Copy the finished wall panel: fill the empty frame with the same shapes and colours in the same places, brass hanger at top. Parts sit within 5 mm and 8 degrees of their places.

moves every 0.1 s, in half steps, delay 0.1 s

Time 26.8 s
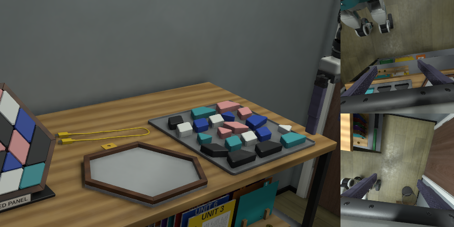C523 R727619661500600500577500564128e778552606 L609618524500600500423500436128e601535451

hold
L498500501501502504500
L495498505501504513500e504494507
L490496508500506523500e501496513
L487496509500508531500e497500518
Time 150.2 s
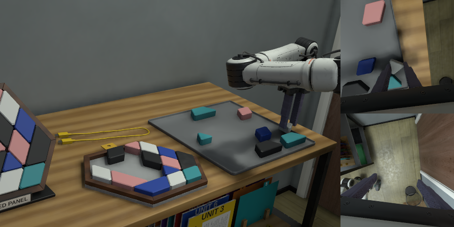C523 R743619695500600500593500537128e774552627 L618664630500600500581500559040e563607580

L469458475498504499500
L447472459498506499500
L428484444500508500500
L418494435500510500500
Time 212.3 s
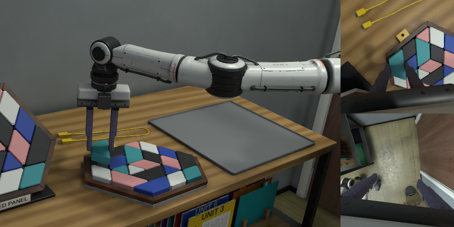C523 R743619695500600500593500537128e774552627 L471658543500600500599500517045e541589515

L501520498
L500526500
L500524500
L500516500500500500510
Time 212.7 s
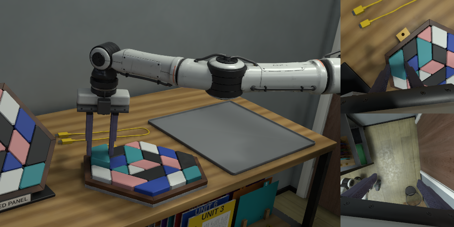C523 R743619695500600500593500537128e774552627 L471661543500600500599500517045e541590515

L500508500500500500507
hold
hold
L500498500
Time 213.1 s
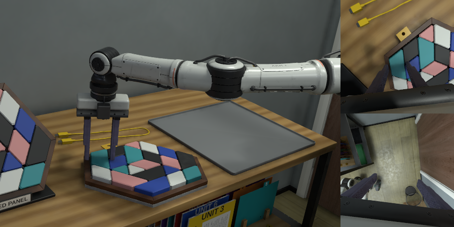C523 R743619695500600500593500537128e774552627 L471664543500600500599500517055e541591516

L500486500
L502470501
L514450508500498500500
L528436518500496500537
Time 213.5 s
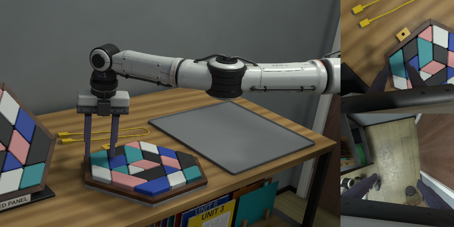C523 R743619695500600500593500537128e774552627 L471661543500600500599500517052e541590515

L548438529500496500500
L564450540500496500500
L573456544501496498500
L577458545501494498500
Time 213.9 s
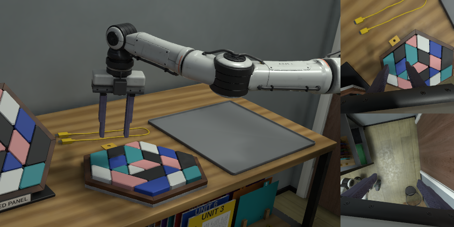C523 R743619695500600500593500537128e774552627 L481648549499600500598501520061e543585506

L578464548501494498500
L580472550501496498500
L580484550501496498500
L580496548501494498500
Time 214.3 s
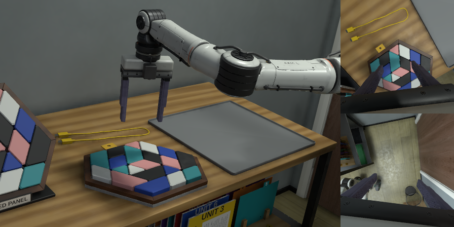C523 R743619695500600500593500537128e774552627 L496641558499600500597501523089e545582501

L578502548501494496500
L578502550501496498500
L578500550501496498500
L578500548501494498500
